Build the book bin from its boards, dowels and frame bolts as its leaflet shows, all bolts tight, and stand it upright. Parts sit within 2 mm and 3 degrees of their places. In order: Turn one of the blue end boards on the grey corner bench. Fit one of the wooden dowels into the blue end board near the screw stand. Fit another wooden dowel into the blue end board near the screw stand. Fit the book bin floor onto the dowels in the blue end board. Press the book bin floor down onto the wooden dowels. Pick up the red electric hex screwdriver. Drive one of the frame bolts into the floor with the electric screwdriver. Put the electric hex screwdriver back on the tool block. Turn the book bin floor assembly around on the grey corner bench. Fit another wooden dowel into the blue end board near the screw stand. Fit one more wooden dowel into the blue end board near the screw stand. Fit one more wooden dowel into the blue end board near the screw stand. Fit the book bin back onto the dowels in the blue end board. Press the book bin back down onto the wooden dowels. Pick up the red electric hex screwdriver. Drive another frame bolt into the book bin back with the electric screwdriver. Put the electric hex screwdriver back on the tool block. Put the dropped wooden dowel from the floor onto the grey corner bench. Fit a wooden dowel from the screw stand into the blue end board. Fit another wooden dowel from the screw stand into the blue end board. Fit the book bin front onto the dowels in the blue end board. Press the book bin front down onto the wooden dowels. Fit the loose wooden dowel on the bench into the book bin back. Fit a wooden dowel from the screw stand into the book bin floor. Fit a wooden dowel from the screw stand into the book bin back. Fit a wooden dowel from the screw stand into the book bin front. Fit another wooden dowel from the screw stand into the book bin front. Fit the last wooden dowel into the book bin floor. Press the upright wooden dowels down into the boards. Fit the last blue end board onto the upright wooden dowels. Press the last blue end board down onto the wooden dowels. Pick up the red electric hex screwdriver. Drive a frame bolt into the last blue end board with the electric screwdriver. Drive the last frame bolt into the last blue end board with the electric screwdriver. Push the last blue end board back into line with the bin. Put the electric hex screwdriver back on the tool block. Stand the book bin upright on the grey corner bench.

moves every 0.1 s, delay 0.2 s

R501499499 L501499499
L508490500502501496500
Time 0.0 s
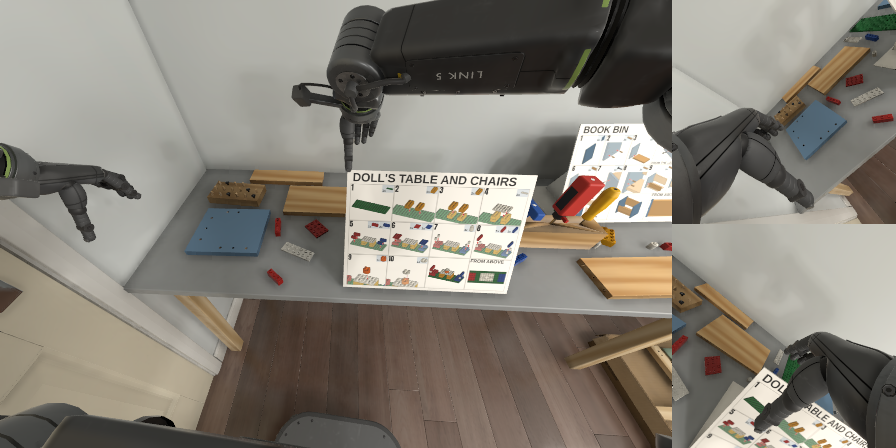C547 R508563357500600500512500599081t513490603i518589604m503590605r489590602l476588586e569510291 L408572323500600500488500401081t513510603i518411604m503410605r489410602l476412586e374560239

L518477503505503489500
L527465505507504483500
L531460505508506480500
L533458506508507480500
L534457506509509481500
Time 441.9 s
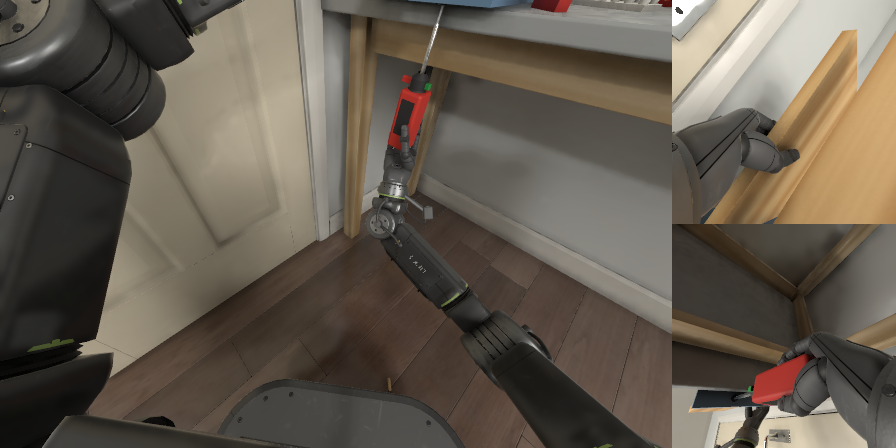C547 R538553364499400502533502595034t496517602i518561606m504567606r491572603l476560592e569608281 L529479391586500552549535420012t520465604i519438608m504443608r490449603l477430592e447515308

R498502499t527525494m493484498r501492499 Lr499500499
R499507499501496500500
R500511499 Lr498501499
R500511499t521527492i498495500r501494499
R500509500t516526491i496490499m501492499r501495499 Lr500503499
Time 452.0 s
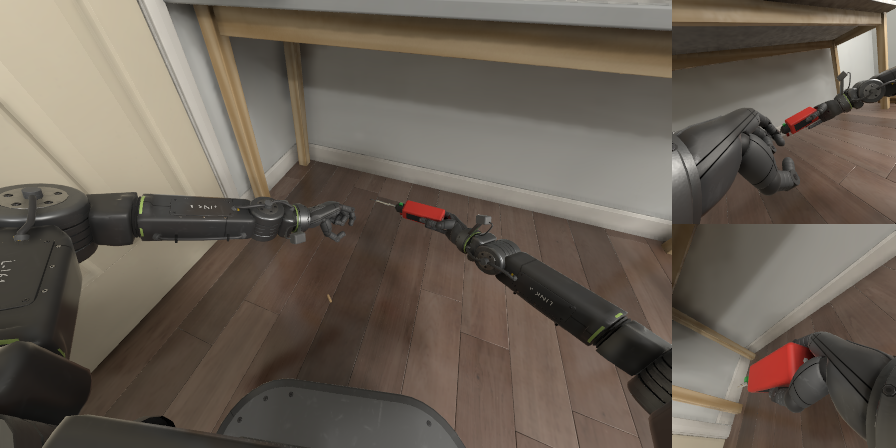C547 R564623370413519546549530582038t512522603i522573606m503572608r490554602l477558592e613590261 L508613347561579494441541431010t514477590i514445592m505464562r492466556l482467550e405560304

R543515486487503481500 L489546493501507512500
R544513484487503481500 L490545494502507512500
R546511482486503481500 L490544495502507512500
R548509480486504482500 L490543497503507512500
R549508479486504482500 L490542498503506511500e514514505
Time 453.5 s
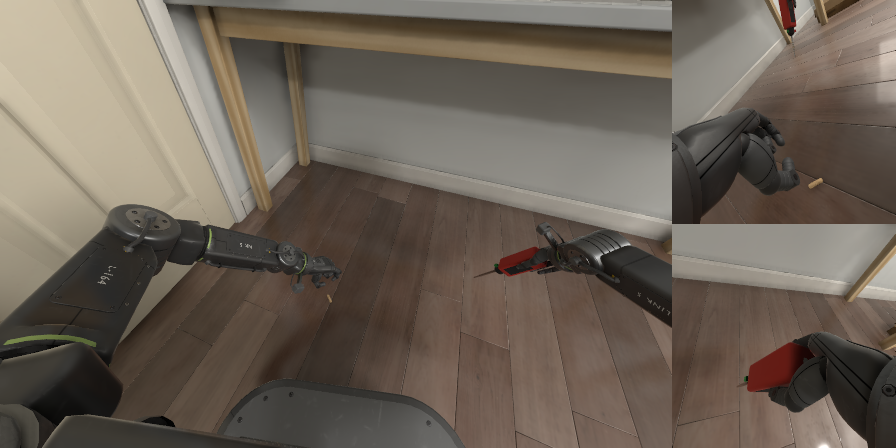C547 R626637342466592518583521552038t513522603i522573606m503572608r490554602l477558592e627571248 L495668344515599492412510454010t514477590i514445592m505464562r492466556l482467550e424576310

R544486458484509486500 L499528508505502508500
R539486460486509487500 L501525508505501507500
R526490472490506492500 L501517505
R512494486495503496500 L501508503
R503497496
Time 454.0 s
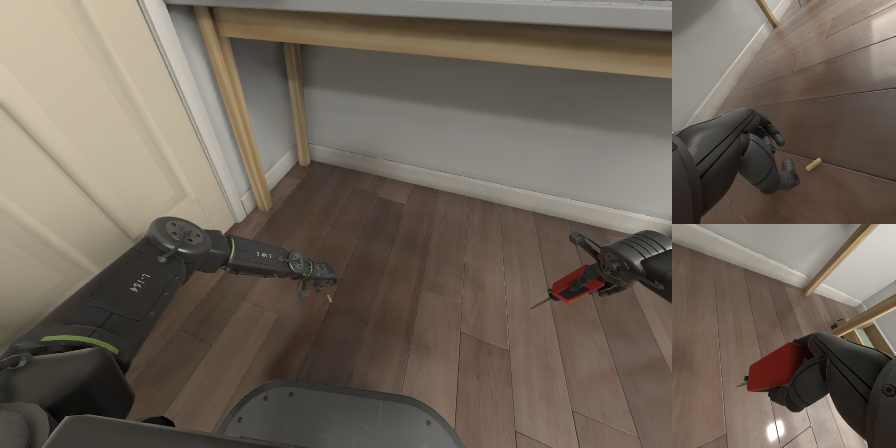C547 R648633324487599499593512536038t513522603i522573606m503572608r490554602l477558592e629566242 L494681348503600498409502458010t514477590i514445592m505464562r492466556l482467550e433583310

hold
hold
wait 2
L499499500
R499498500 L499499501
hold
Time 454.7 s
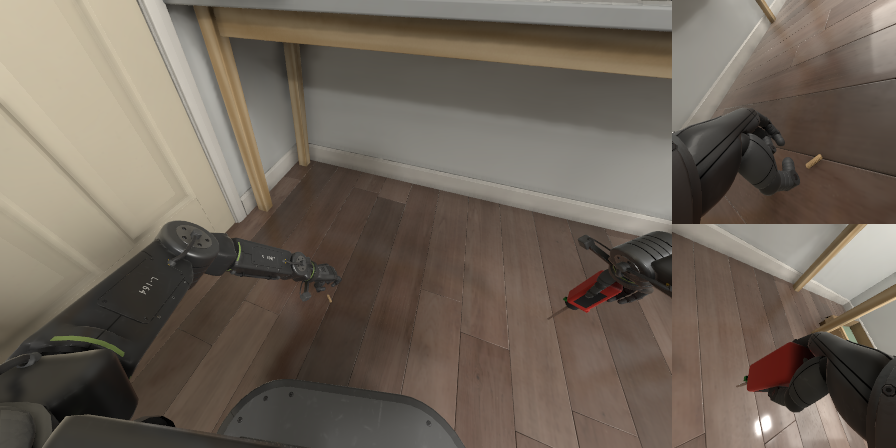C547 R653632319492599493595510531038t513522603i522573606m503572608r490554602l477558592e629565241 L494685349500600500409500458010t514477590i514445592m505464562r492466556l482467550e435585310

hold
R499497500
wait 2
L500505499
R500498500 L501514498500501500500
L502521497
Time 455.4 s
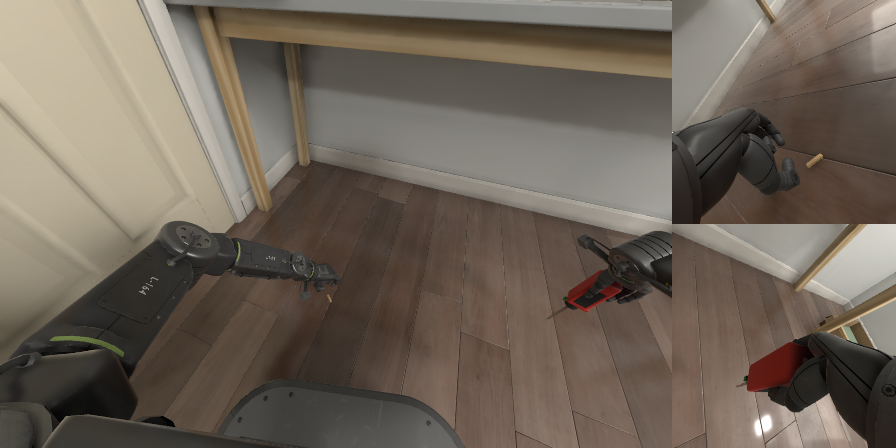C547 R652632319492599493595510531038t513522603i522573606m503572608r490554602l477558592e629565241 L494685350500600500409500458010t514477590i514445592m505464562r492466556l482467550e435585310

L503525497
L503526497
L502526497
L501520497
L501511498
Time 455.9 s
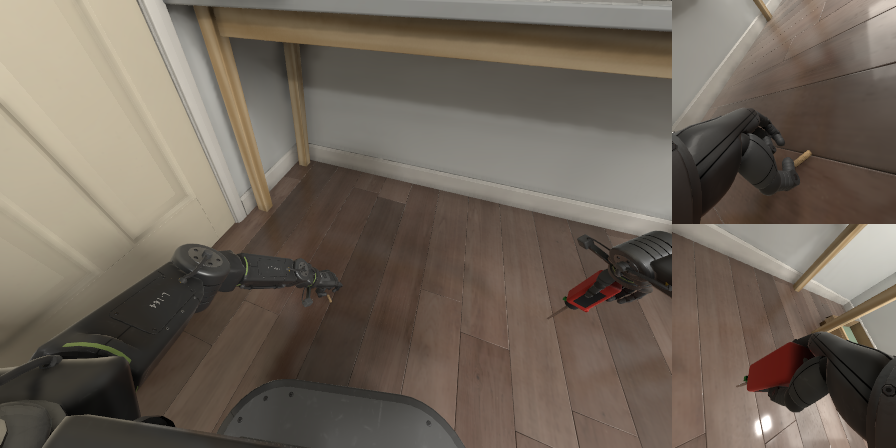C547 R652632319492599493595510531038t513522603i522573606m503572608r490554602l477558592e629565241 L495694349500600500409500459010t514477590i514445592m505464562r492466556l482467550e438594306

L500504499
hold
hold
hold
L501502500
L501505500
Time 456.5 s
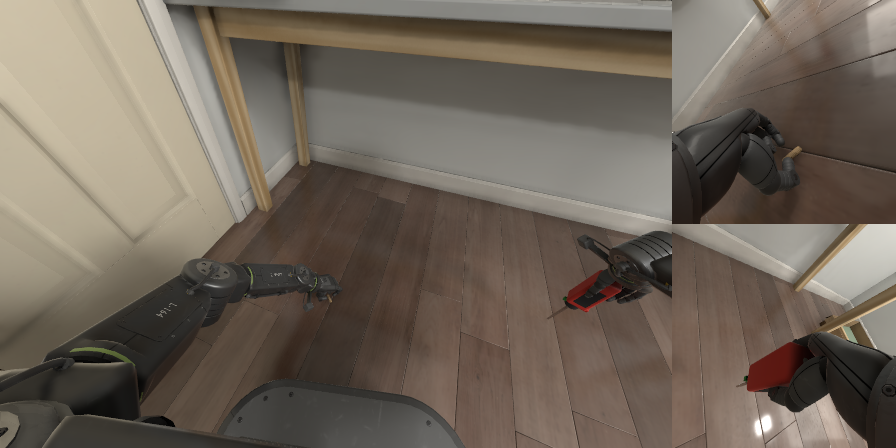C547 R652632319492599493595510531038t513522603i522573606m503572608r490554602l477558592e629565241 L495699348500600500409500459010t514477590i514445592m505464562r492466556l482467550e441600302

L500506500
L500506500
L500506500
L500505500
hold
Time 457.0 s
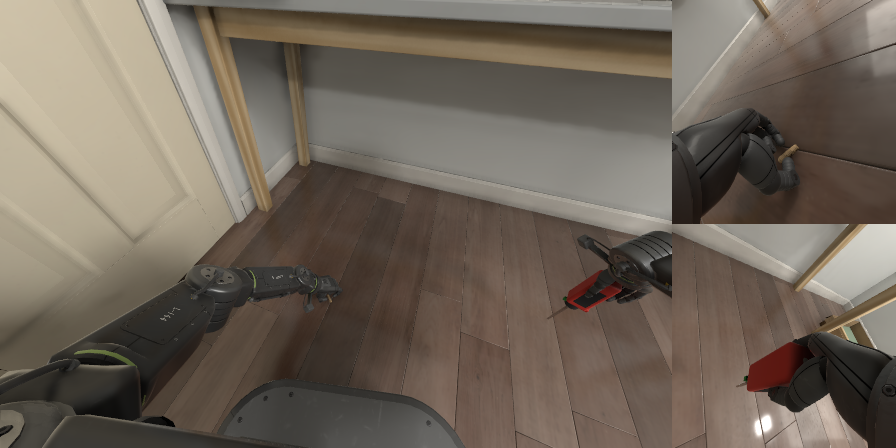C547 R652632319492599493595510531038t513522603i522573606m503572608r490554602l477558592e629565241 L495701348500600500409500459010t514477590i514445592m505464562r492466556l482467550e443602300

L499502499
Li500499501
hold
hold
Lt500496501i500504501
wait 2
Lt501497500i501505501
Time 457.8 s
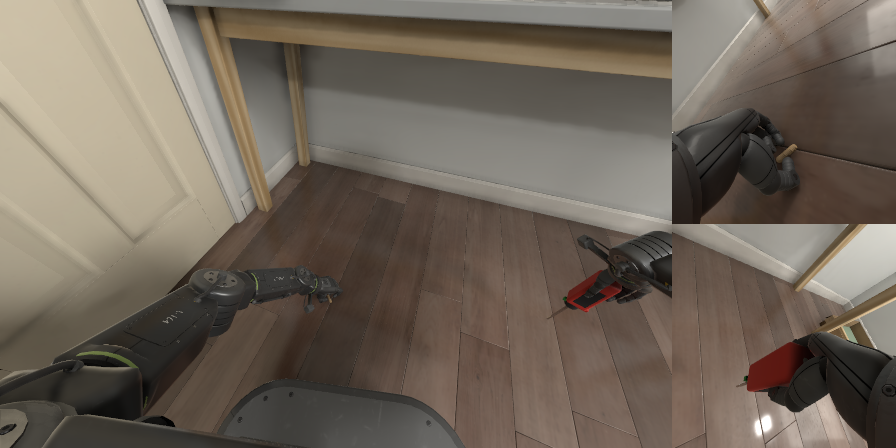C547 R652632319492599493595510531038t513522603i522573606m503572608r490554602l477558592e629565241 L495702348500600500409500459010t514477590i515445591m505464562r492466556l482467550e445604299

hold
Li501505501
Lt500498500i500505500
Lt500498500
Lt500497500i500505500
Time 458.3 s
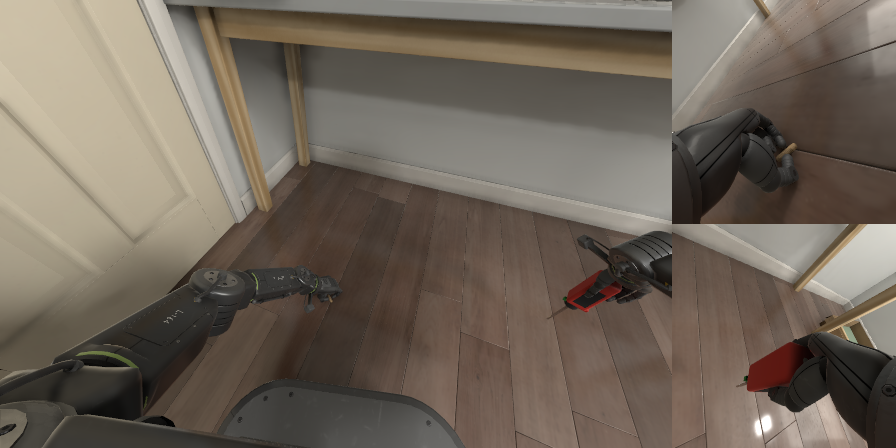C547 R652632319492599493595510531038t513522603i522573606m503572608r490554602l477558592e629565241 L495702349500600500409500459004t515473591i516450591m505464562r492466556l482467550e445604300

Lt500497500
Lt500496500i500504500
Lt500499499i500501499
Lt501497498i501503498m500500498r500500498l500500498
Lm500500497
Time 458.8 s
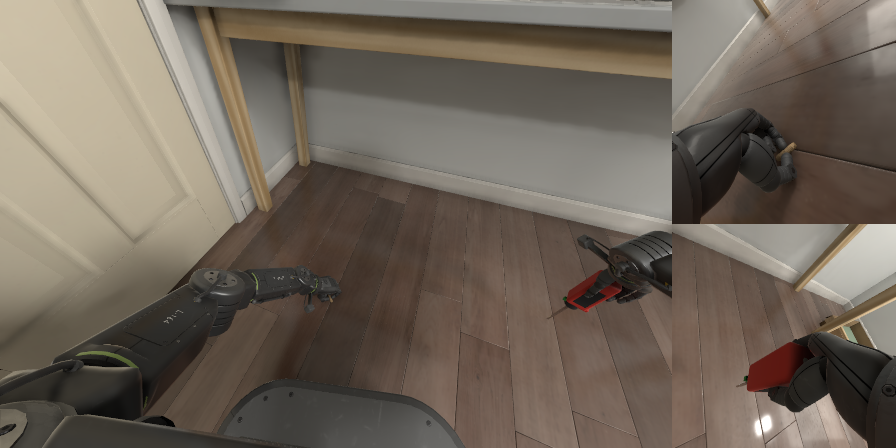C547 R652632319492599493595510531038t513522603i522573606m503572608r490554602l477558592e629565241 L495702349500600500409500459000t514470591i515453591m505464562r492466556l482467550e445604300

Li501504499r500500497
Lm500500497l501500498
hold
Lm500500497r500500498l501500498
hold
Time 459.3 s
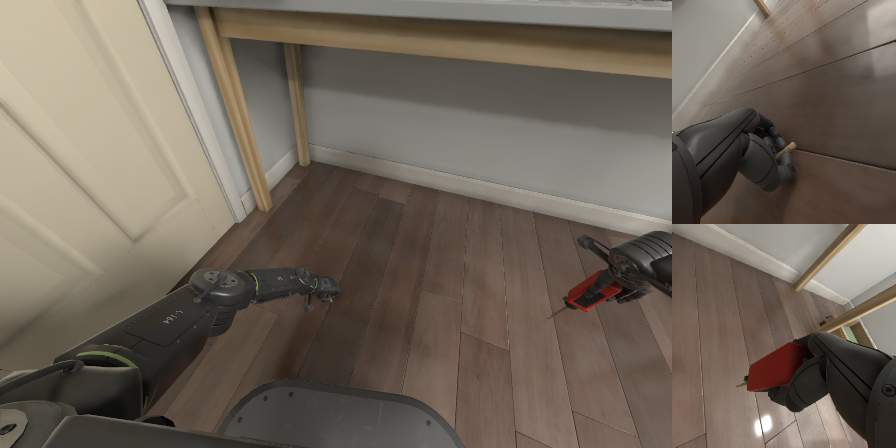C547 R652632319492599493595510531038t513522603i522573606m503572608r490554602l477558592e629565241 L495702349500600500409500459000t515470590i516453591m505463559r492466553l482467548e445604299

hold
L499497499m500500498r500500498l500500498
L499493499
L500489500
L500487500
L500487500
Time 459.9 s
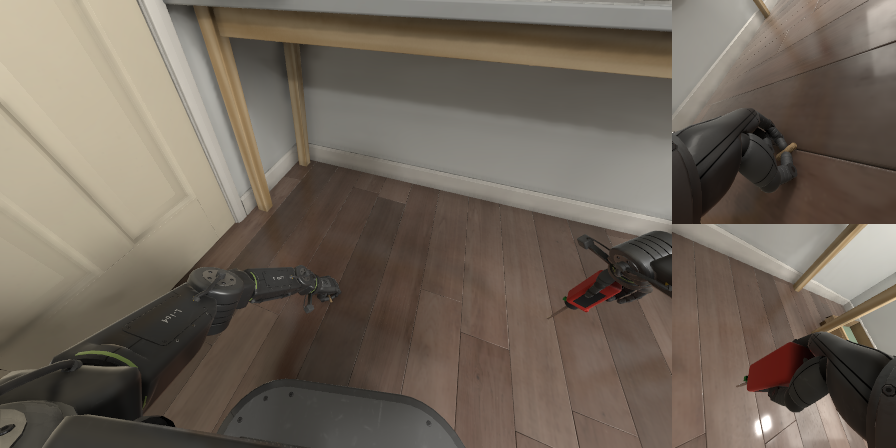C547 R652632319492599493595510531038t513522603i522573606m503572608r490554602l477558592e629565241 L495701348500600500409500459000t515470590i516454591m505463555r492467550l482467545e444603300

L500487500
L500483500
L500480500
L499484499
hold
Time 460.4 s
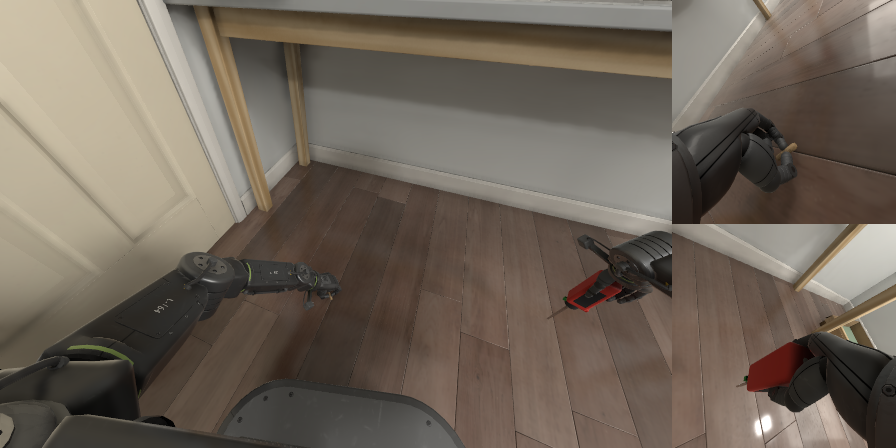C547 R652632319492599493595510531038t513522603i522573606m503572608r490554602l477558592e629565241 L495696348500600500409500459000t515470590i516454591m505463555r492467550l482467545e440597304

hold
L500499500
hold
L500500501500499500500
L495500506500493500500
L490499512500486500500
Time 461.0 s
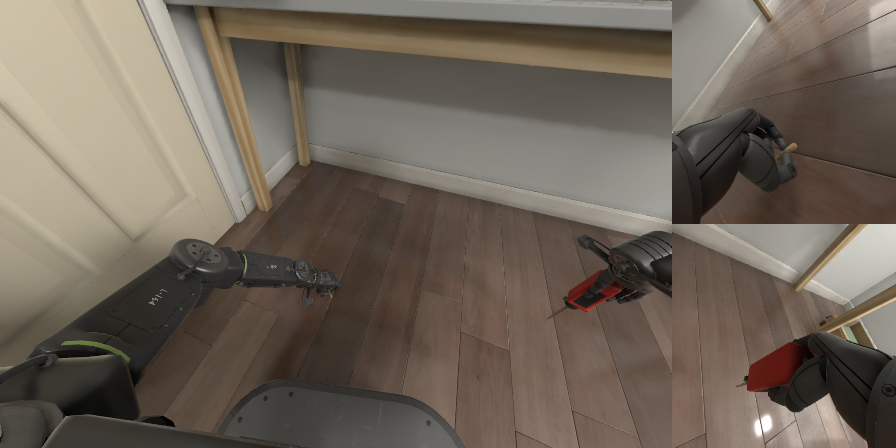C547 R652632319492599493595510531038t513522603i522573606m503572608r490554602l477558592e629565241 L495692348500600500409500459000t515470590i516454591m505463555r492467550l482467545e438592307

L487499516500480500500
L486499517500478500500
L486499518500478500500
L486499518500478500500
L486497518501479501500
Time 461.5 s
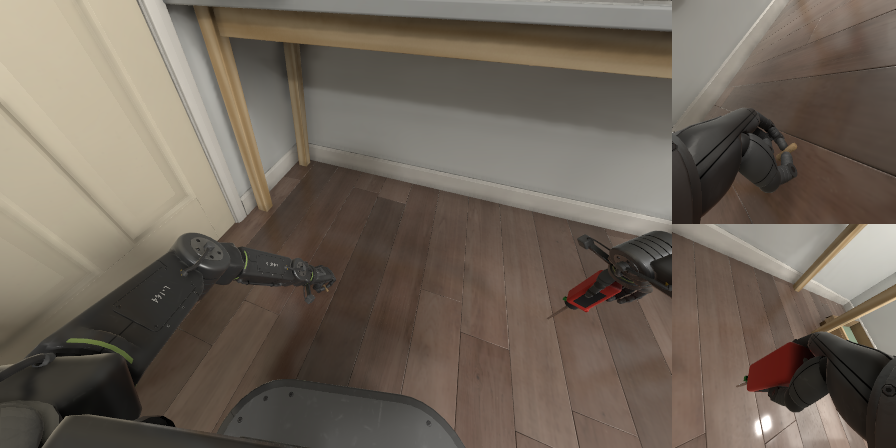C547 R652632319492599493595510531038t513522603i522573606m503572608r490554602l477558592e629565241 L491692354500600499421500439000t515470590i516454591m505463555r492467550l482467545e439590308

L487495517501479501500
L489487515501481500500
L490477512500484500500
L493464508500487500500
L496454505500490501500
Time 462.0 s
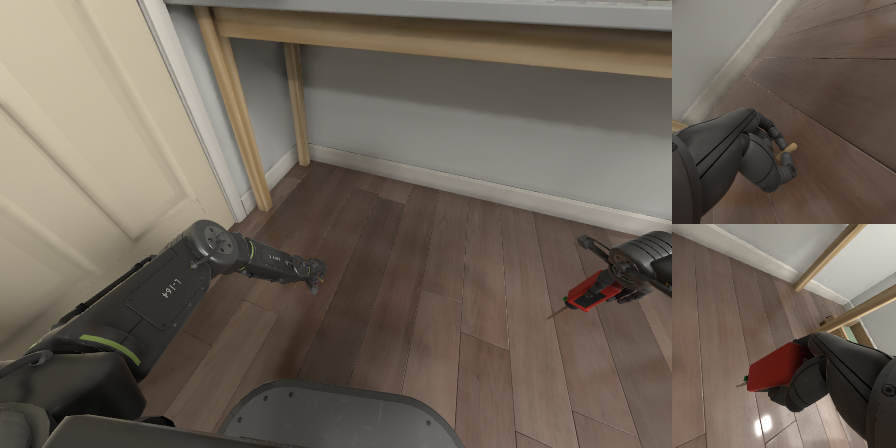C547 R652632319492599493595510531038t513522603i522573606m503572608r490554602l477558592e629565241 L485689361500600500444500417000t515470590i516454591m505463555r492467550l482467545e443585311

L498446502500492501500e483453511
L499441500499494501500e478452507
L500438499499495500500e478453504
L501437499499495500500e477455500
Re500499501 L501437499500495500500t500497499i500504498m500499499r500499499l500499499e476459497
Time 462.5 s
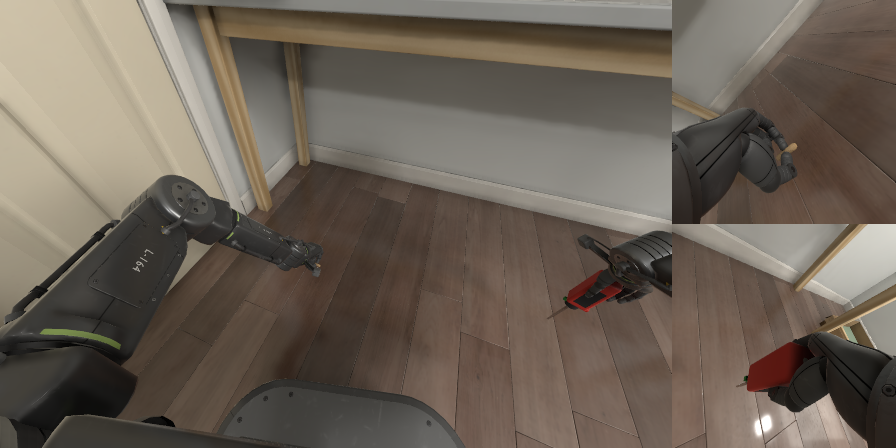C547 R652632319492599493595510531038t513522603i522573606m503572608r490554602l477558592e629565241 L483668363499600500456500410000t515470590i516454591m505463555r492467550l482467545e437566316

L501441499499496500500e476466494
L501458499499497500500
hold
Lr499499499
hold
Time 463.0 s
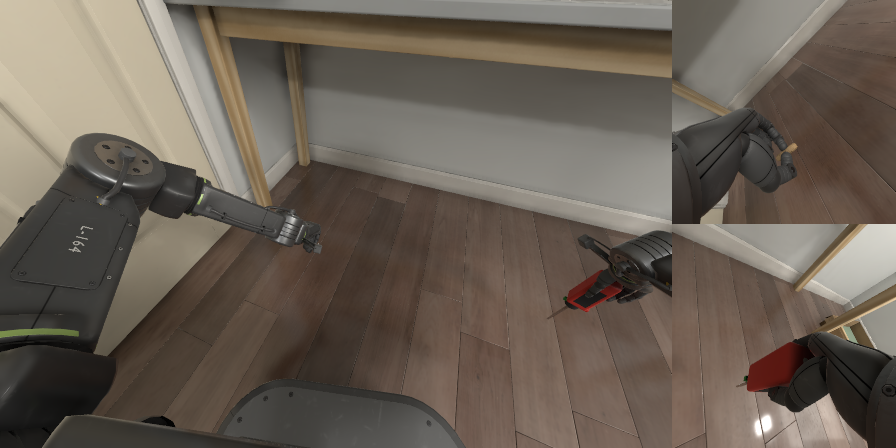C547 R652632319492599493595510531038t513522603i522573606m503572608r490554602l477558592e629565241 L484645363499600500463500407000t515470590i516454591m505463554r492466549l482466544e427550315

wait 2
R499496500 L500497500
R499493500e500494501 L500494500e500496500
R500489500e500489501 L500491500e500492500
R500485499e500485501 L500487500e500488500
R500481499e500483501 L499483500e500484500
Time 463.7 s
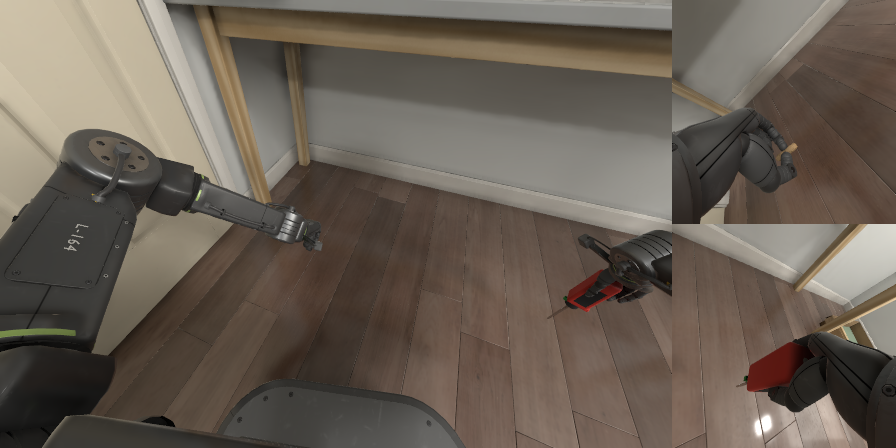C547 R652631319492599493595510531038t513522603i522573606m503572608r490554602l477558592e629564241 L484644363499600499463499407000t515470590i516454591m505462554r491465548l482466544e427548315

R500477499e500480501 L499479499e500480500
R500474500e500478501 L499475499e500477500
R500470500e500476500 L500472500e500474500
R499468500e500475500 L500470500e500472500
R499469499e500474500 L500470500e500472500
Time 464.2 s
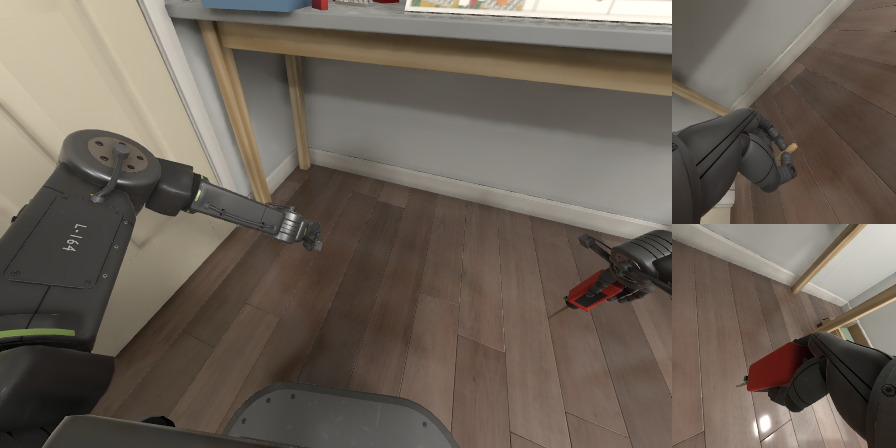C547 R652631319492599493595510531038t513522603i522573606m503572608r490554602l477558592e629563241 L484644363499600499463499407000t515470590i516454591m505462554r491465548l482466544e426547315

R500470500e500473501 L499472499e501473500
R500474500e500475501 L499475500e501476500
R500475500e500478501 L499478500e501478500
R499477499e500480501 L500479500e501479500
R500478499e500480501 L500480499e501480501
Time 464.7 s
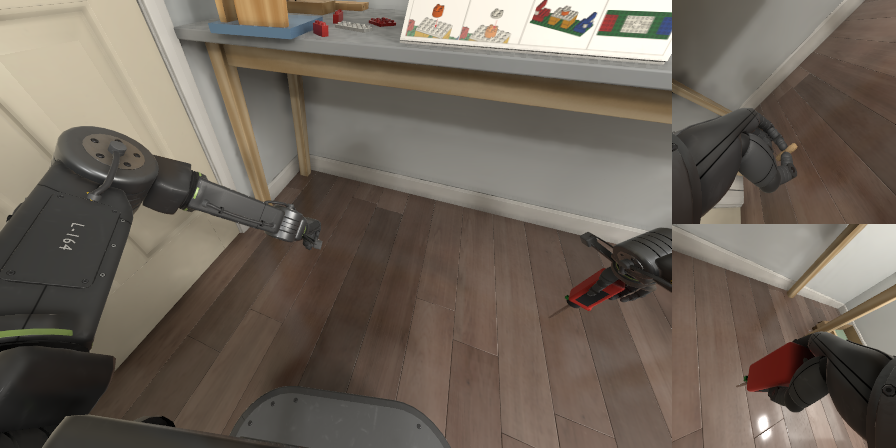C547 R652630319492599493595510531038t513522603i522573606m503572608r490554602l477558592e629563241 L484642363499600499463499407000t515470590i516454591m505462554r491465548l482466544e426547315

R500476499e500479501 L500477499e500479501
R500473500e500477501 L500475499e500476500
R499474500e500478501 L499476500e501477500
R499478500e500480501 L499480500e501480501
R499477499e500479501 L499479499e501479500
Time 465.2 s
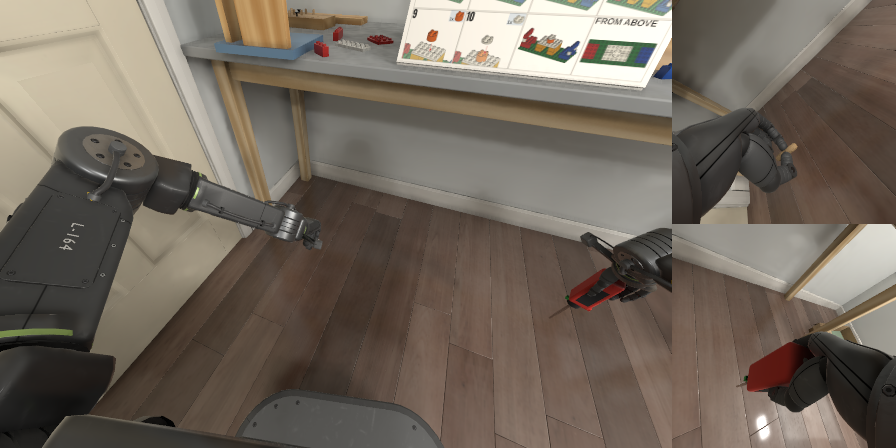C547 R652630319492599493595510531038t513522603i522573606m503572608r490554602l477558592e629564241 L484642363499600499463499407000t515470590i516454591m505462554r491465548l482466544e426547314

R500478499e499480501 L500480499e501481500
R500475500e500477501 L500476499e500477501
R500474500e499476502 L500475500e501477501
R499471500e500474501 L499473500e501474500
R499473499e500477501 L499475500e501476500
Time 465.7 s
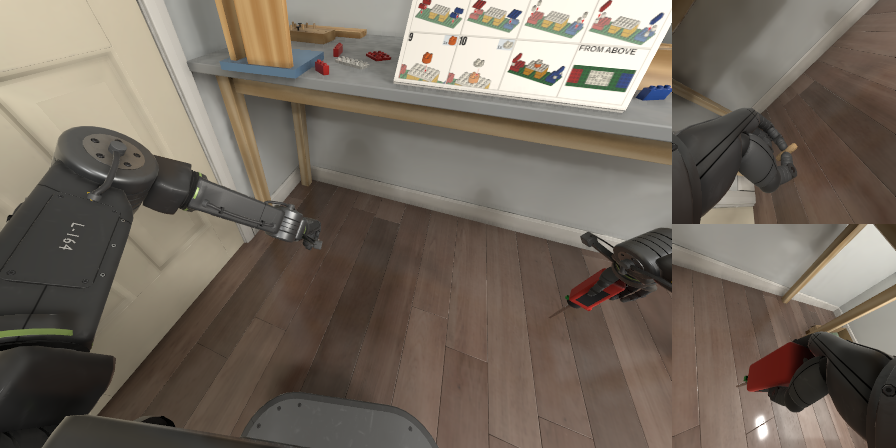C547 R652630319492599493595510531038t513522603i522573606m503572608r490554602l477558592e629564241 L484642362499600499463499407000t515470590i516454591m505462554r491465548l482466544e426547314

R499475499e500479501 L499477499e501478500
R500477499e500480501 L500479499e501479501
R500476500e499478501 L499478499e501479501
R499473500e500475502 L500475500e501475501
R499472500e500474501 L499474500e501475500
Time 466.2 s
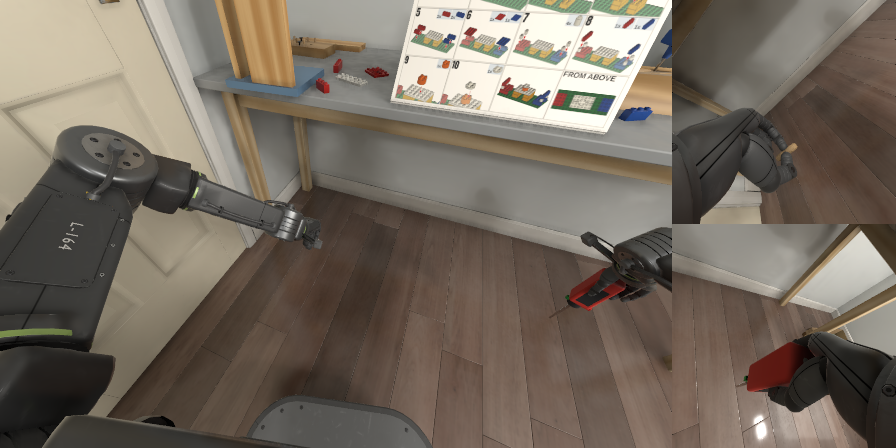C547 R652630319492599493595510531038t513522603i522573606m503572608r490554602l477558592e629563241 L484642363499600499463499407000t515470590i516454591m505462554r491465548l482466544e426546314

R499474499e500477501 L499475500e501477500
R500477499e500479501 L499478499e501479500
R499478499e499481501 L500479499e501480500
R499475500e499478501 L500477499e501478501
R499472499e499475501 L500474499e501475500
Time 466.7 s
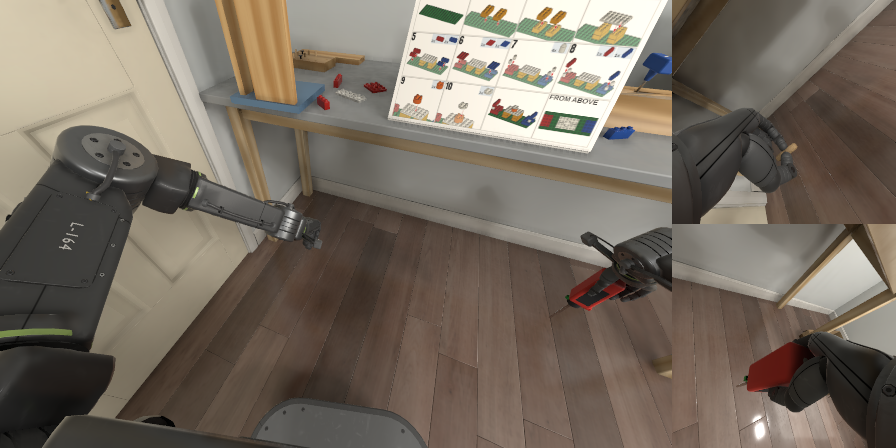C547 R652630319492599493595510531038t513522603i522573606m503572608r490554602l477558592e629563241 L484642363499600499463499407000t515470590i516454591m505462554r491465548l482466544e426547314

R500470499e500473501 L499472499e501473500
R499472499e500475501 L499474500e501475500
R499474500e500477502 L499476500e501477500
R499477500e499480502 L499479500e501479501
R500475500e499477502 L499476499e501477501
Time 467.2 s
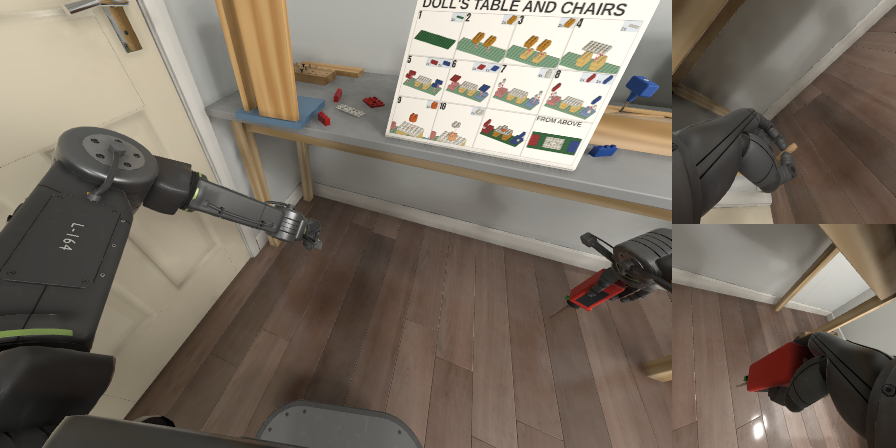C547 R652630319492599493595510531038t513522603i522573606m503572608r490554602l477558592e629563241 L484642363499600499463499407000t515470590i516454591m505462554r491465548l482466544e426547314

R500472499e500475501 L499474499e501474501
R499471499e500474501 L499472499e501473500
R499472499e500476501 L499474499e501475500
R499475499e500478501 L500476499e501478500
R499477499e500480501 L500479499t501497500i501505497r500499500e501479501
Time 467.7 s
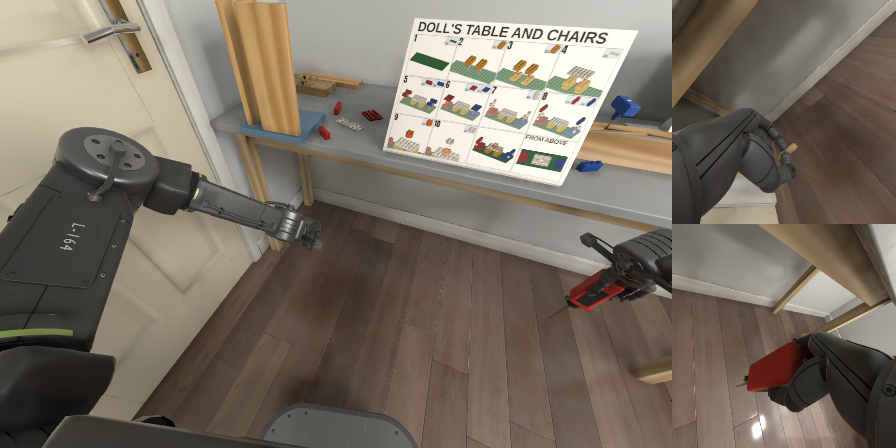C547 R652630319492599493595510531038t513522603i522573606m503572608r490554602l477558592e629563241 L484643363499600499463499407000t515470590i516454591m505462554r491465548l482466544e426546314

R499476499e499479502 L499478499e501479501
R499474499e499476502 L499476499e501476501
R499473499e499474502 L499475500e502475501
R499475500e499474503 L499476500e502476501
R499478500e499477503 L499480500e502480501
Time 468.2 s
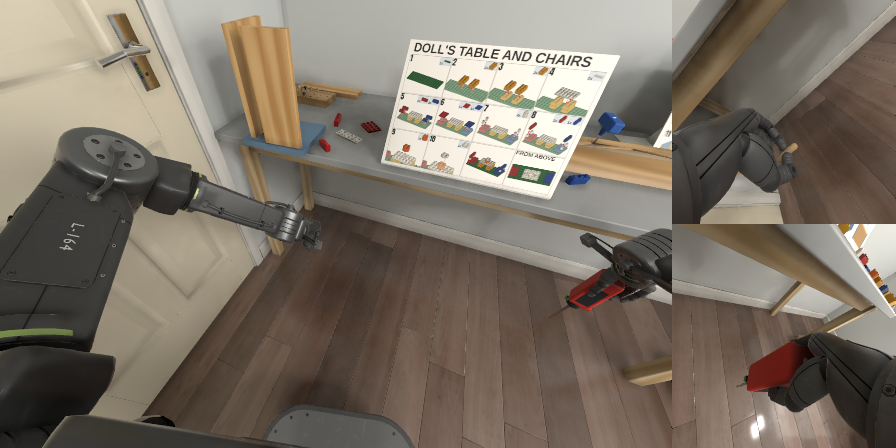C547 R652630319492599493595510531038t513522603i522573606m503572608r490554602l477558592e629564240 L484643362499600499463499407000t515471591i516455591m505463554r491464548l482466544e426548314

R499482500e499483503 L499484499e503484500
R499486499e500489502 L500488499
R499490499e500494501 L500492499
hold
L499497499
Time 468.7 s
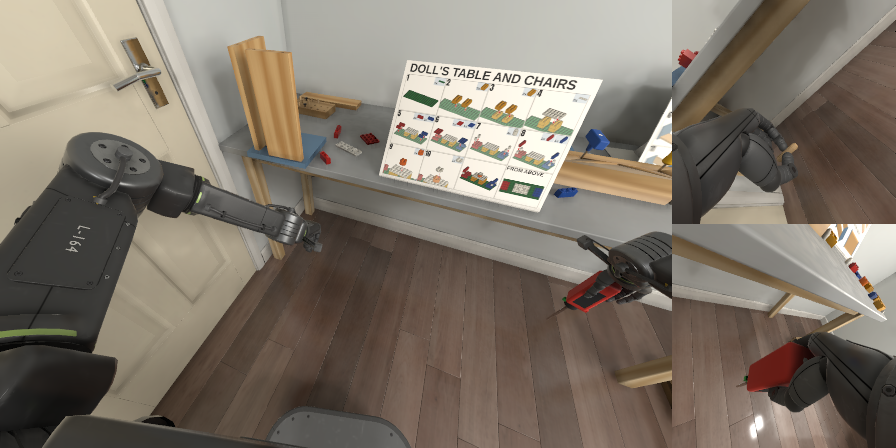C547 R652632319492599493595510531038t513522603i522573606m503572608r490554602l477558592e629564241 L484645363499600499463499407000t515471591i516455591m505463554r491464548l482466544e427549315

hold
hold
L499499499t500496498i501504498
hold
hold
R499495499 L499496499
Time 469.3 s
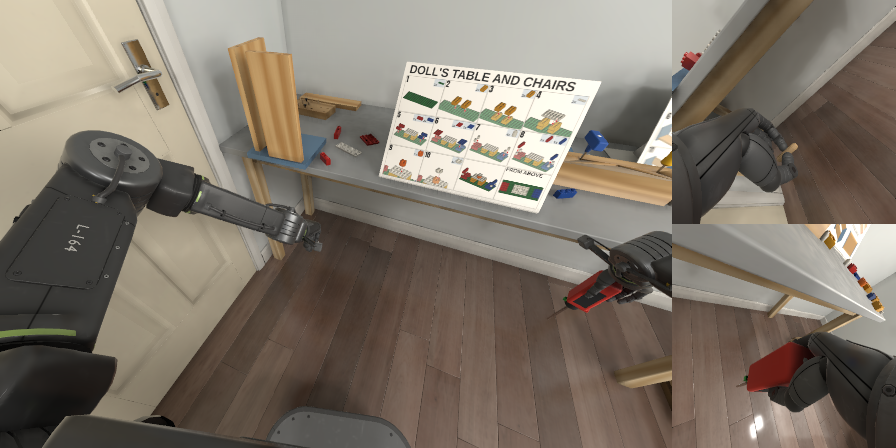C547 R652632319492599493595510531038t513522603i522573606m503572608r490554602l477558592e629564241 L484644362499600499463499407000t515471591i516455591m505463554r491464548l482466544e426549315

R499491499e500493502 L499492499e500494500
R499486499e500488502 L499487499e500489500
R499481500e500483502 L499483500e501484501
R499477499e500481502 L499479499e501480500
R499473499e500479501 L499474499e501476500
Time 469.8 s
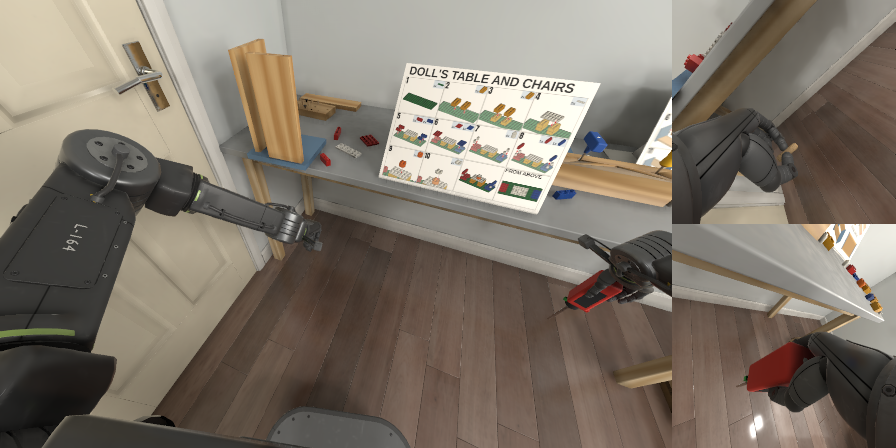C547 R652631319492599493594510531038t513522603i522573606m503572608r490554602l477558592e629564241 L484644362499600499463499407000t515470591i516455591m505463554r491464548l482466544e426548314

R500471499e500478500 L499473499e500475500
R500471499e500477501 L499473499e501475500
R499474499e500478502 L499477499e501478500
R499477500e500480502 L499479499e501480501
R499478500e499481502 L499480499e502480501
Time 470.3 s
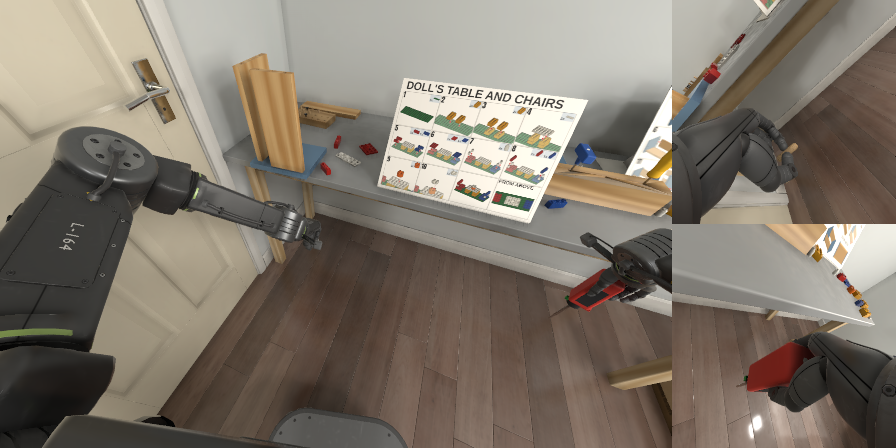C547 R652630319492599493595510531038t513522603i522573606m503572608r490554602l477558592e629563240 L484642362499600499463499407000t515470591i516455591m505463554r491464548l482466544e426547314

R499475499e499478502 L499476499e502477501
R499471499e500474501 L499472499e501473501
R499471499e500473502 L499472499e501474500
R499472499e500476502 L499475499e501476500
R499476499e500479502 L499478499e502479501
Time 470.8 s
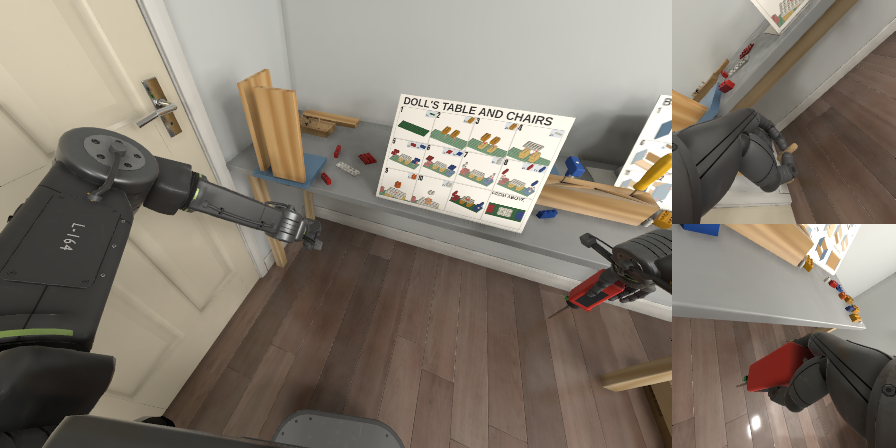C547 R652630319492599493595510531038t513522603i522573606m503572608r490554602l477558592e629564240 L484643362499600499463499407000t515470591i516455591m505463554r491464548l482466544e426548314

R499476499e499480501 L499478500e502479501
R499474499e499477502 L499475499e501476501
R499470499e500474502 L499472499e501473501
R499471499e500473502 L499473499e501474500
R499474499e500476502 L499476499e502477501
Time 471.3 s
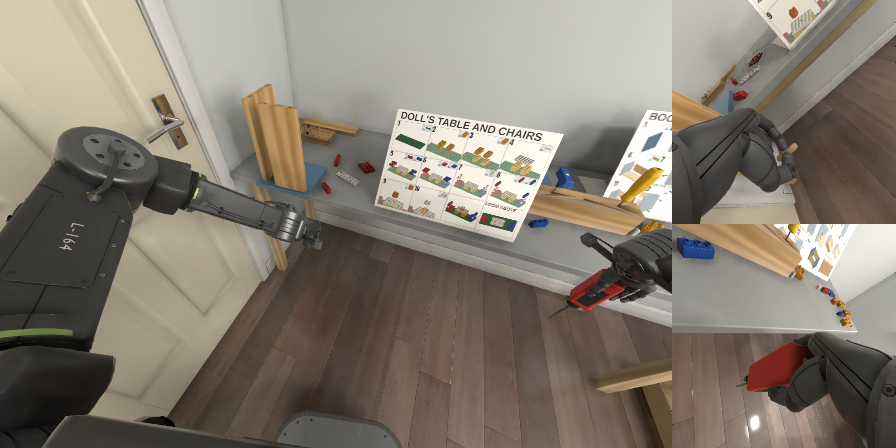C547 R652630319492599493595510531038t513522603i522573606m503572608r490554602l477558592e629563240 L484642362499600499463499407000t515470591i516455591m505463554r491464548l482466544e426546314

R499475499e500478502 L499477499e502478501
R499474499e499478502 L499476499e501477500
R499472499e500476502 L499474499e501475500
R499475499e499478502 L499477499e502478501
R499474499e499477502 L499476499e502477501
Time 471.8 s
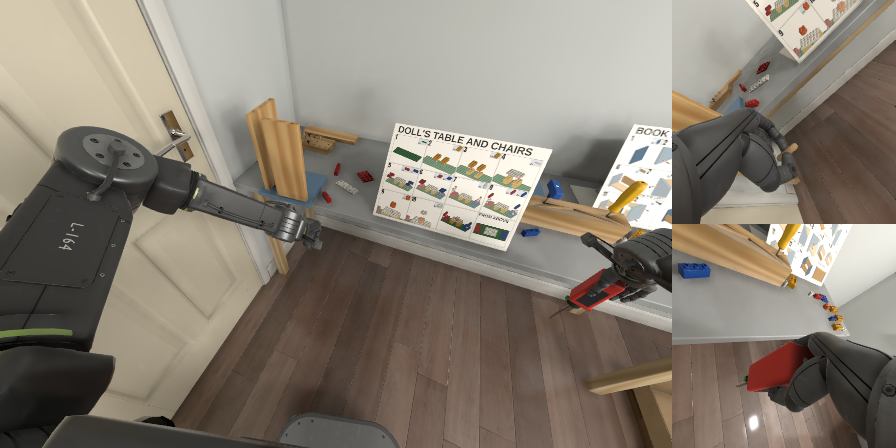C547 R652630319492599493595510531038t513522603i522573606m503572608r490554602l477558592e629563240 L484642362499600499463499407000t515470591i516455591m505463554r491464548l482466544e426547314

R499473499e499475502 L499474499e502475501
R499469499e500473502 L499471499e501472500
R498472499e500475502 L498474499e501475500
R498474499e500478502 L498476499e501477500
R499478499e499481502 L499480499e502480501
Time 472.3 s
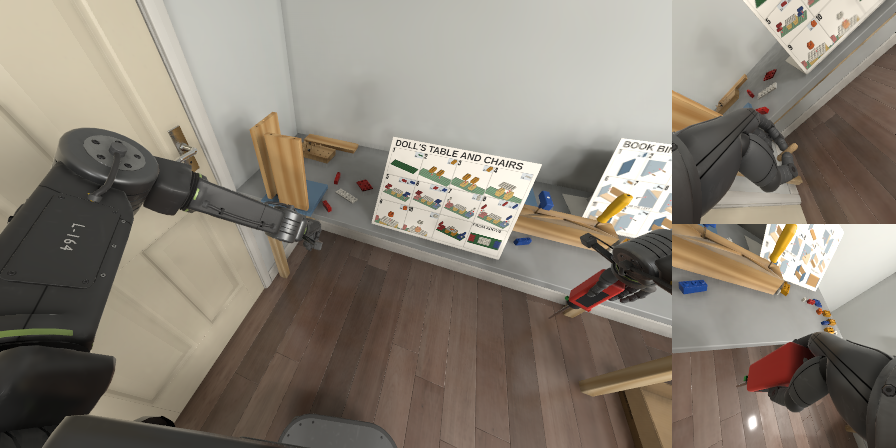C547 R652630319492599493595510531038t513522603i522573606m503572608r490554602l477558592e629564240 L484643362499600499463499407000t515470591i516455591m505463554r491464548l482466544e426548314

R499475499e499478502 L499477499e502477501
R499472499e499475502 L499473499e502474501
R499470499e500473502 L499471499e501472500
R498473499e500476502 L499474499e501475500
R499476499e500479502 L499478499e502479501
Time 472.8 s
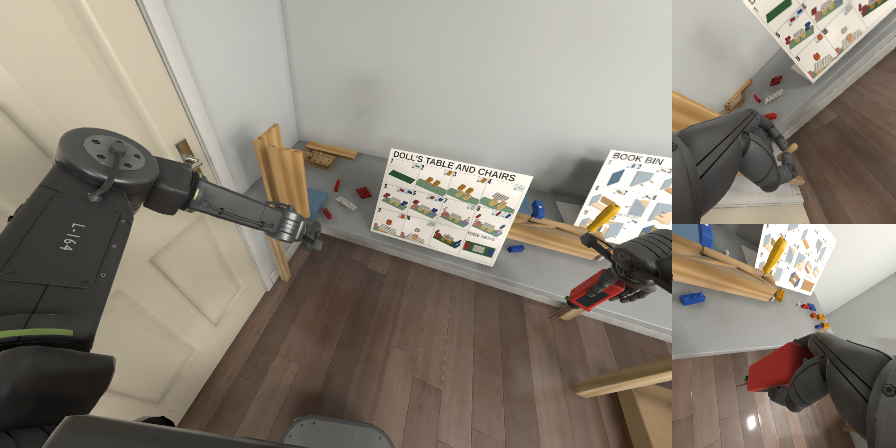C547 R652630319492599493595510531038t513522603i522573606m503572608r490554602l477558592e629564240 L484643362499600499463499407000t515470591i516455591m505463554r491464548l482466544e426548314

R499477499e499480502 L499479499e502479501
R499475499e499477502 L499477499e502477501
R499475499e499475503 L498476499e502476501
R498476499e499476503 L498478498e502478501
R498480499e499481503 L498482498e502483501
